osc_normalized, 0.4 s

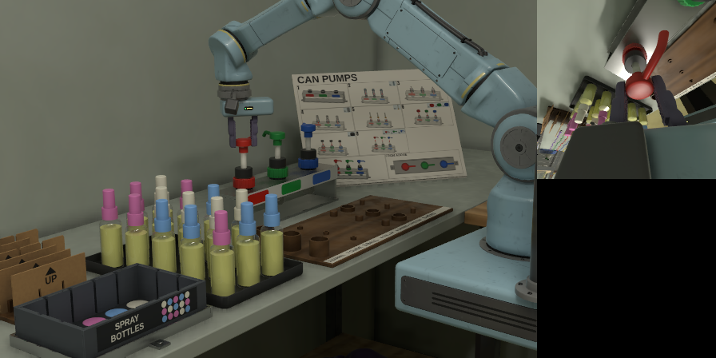R 699 47 963, 0 0 -100, -58 -82 0, 32. Base. Camera -595 1309 1298, 67 -71 -22, -73 -69 -2

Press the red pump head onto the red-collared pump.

[-0.006, 0.002, -0.107, 0.000, 0.000, 0.000, 0.38, 0.000, 0.000, 0.000]
